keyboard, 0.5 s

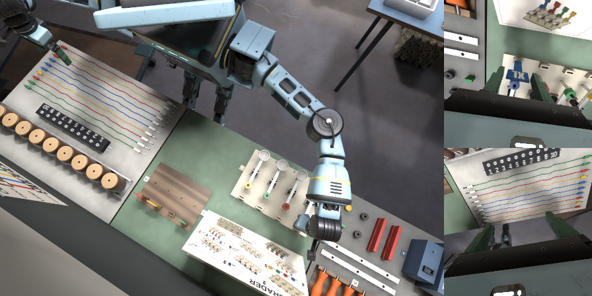R -575 726 569, 0 100 0, -88 0 48, 110. L 298 991 4, 0 100 -1, -86 1 51, 56. Base. Camera 1107, 0 95 31, 100 0 0

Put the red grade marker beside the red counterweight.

L> a33 r49 w7
